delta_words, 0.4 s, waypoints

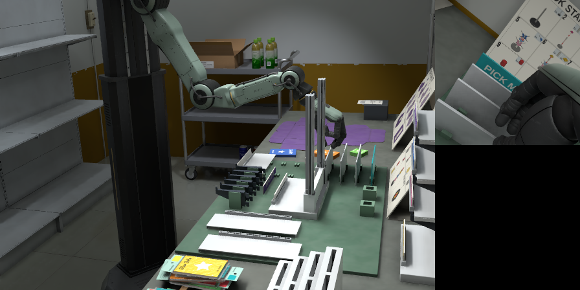R 362 578 1817, 0 100 0, 95 0 -31, 13, tips 20 40 149, 31 72 150, 8 72 150, -14 48 80. Base. Camera 705, -1 30 95, 100 5 0

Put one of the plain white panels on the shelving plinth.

R right 1 down 31 away 1 tipaway 0t500500500i500500500m500500500r501500500 B500500500
